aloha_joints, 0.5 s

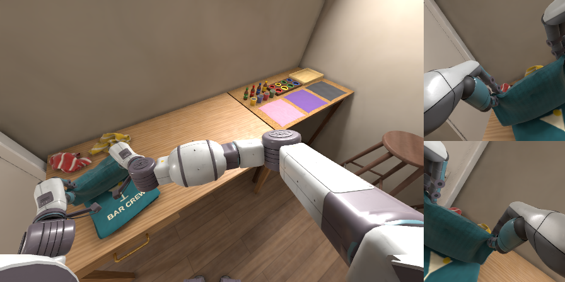R joints 68 6 -99 106 -11 -59 82, 494 382 992, 41 40 -82, 58 58 57, 1, tips 26 43 153, 25 66 155, 7 61 155. L joints -30 13 27 143 -20 -54 47, 346 530 995, 41 40 -82, -59 -58 -57, 0, tips 20 -46 153, 39 -61 154, 5 -62 155. Torso joints 567. Base. Head 0 49. Camera 107 0 1545, 66 0 -75, 0 -100 0
[-0.521, 0.221, 0.466, 2.493, -0.356, -0.948, 0.815, 0.00, 0.020, -0.046, 0.153, 0.039, -0.061, 0.154, 0.005, -0.062, 0.155, 1.195, 0.103, -1.725, 1.853, -0.193, -1.031, 1.425, 0.01, 0.026, 0.043, 0.153, 0.025, 0.066, 0.155, 0.007, 0.061, 0.155, 0.567, 0.000, 0.000, 0.000, 0.001, 0.848]

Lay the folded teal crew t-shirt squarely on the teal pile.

[-0.578, 0.215, 0.406, 2.486, -0.478, -0.909, 0.918, 0.00, 0.025, -0.076, 0.140, 0.029, -0.045, 0.145, 0.006, -0.051, 0.149, 1.160, 0.136, -1.744, 1.875, -0.256, -1.025, 1.448, 0.00, 0.025, 0.074, 0.140, 0.029, 0.044, 0.145, 0.007, 0.051, 0.149, 0.570, 0.000, 0.000, 0.000, 0.001, 0.848]
